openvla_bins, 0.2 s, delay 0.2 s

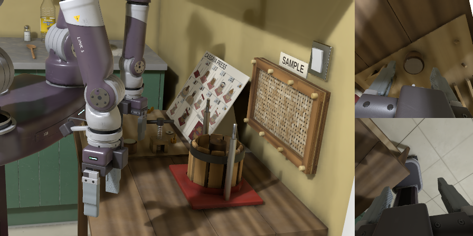R -152 163 972, -7 94 33, -26 30 -92, 94. L -151 48 1514, -7 94 33, -90 -20 38, 72. Base. Camera 624, 7 -94 -33

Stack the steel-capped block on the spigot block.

128 128 128 128 128 128 255 127 139 132 128 128 128 194 128 128 128
